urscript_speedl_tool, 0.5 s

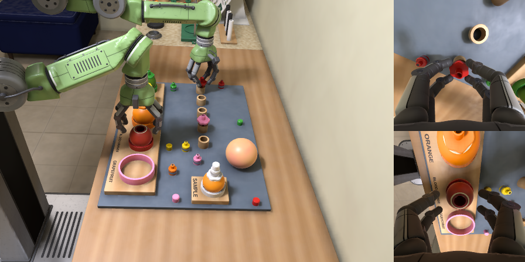R -128 642 757, 0 100 1, 100 0 2, 72, tips 19 -44 146, 18 44 146, -18 45 146, -18 -44 146. L 60 678 1080, 0 100 0, -88 0 -48, 24, tips 18 19 147, 18 -21 146, -18 -20 147, -18 19 147. Base. Camera 1604, 4 65 76, 100 -6 0

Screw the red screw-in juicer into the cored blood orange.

speedl(in_tool([-0.001, 0.000, -0.003, 0.00, 0.00, 0.00]), a=5) # right
rq_move(108) # right
set_thumb([0.000, 0.000, 0.000]) # right
set_index([0.000, 0.000, 0.000]) # right
set_middle([0.000, 0.000, 0.000]) # right
set_ring([0.000, 0.000, 0.000]) # right
speedl(in_tool([0.000, 0.000, 0.000, 0.00, 0.00, 0.00]), a=5) # left
rq_move(243) # left
set_thumb([0.000, -0.011, -0.005]) # left
set_index([0.000, 0.020, -0.007]) # left
set_middle([0.000, 0.019, -0.007]) # left
set_ring([0.000, -0.019, -0.009]) # left
set_base([0.000, 0.000, 0.000])
